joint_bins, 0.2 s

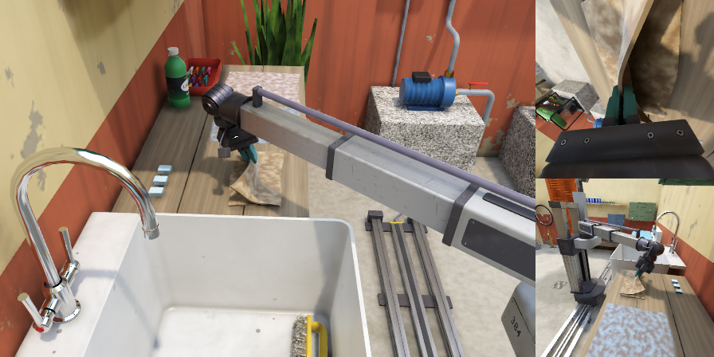R joints 39 235 232 -16 -109 -132, 648 -546 874, -42 0 -91, 91 0 -42, 3. Torso joints 571. Base. Camera 550 457 1559, 4 -80 -60, -100 -5 0

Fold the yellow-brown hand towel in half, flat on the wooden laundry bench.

128 128 128 129 129 128 0 116 128 128 128
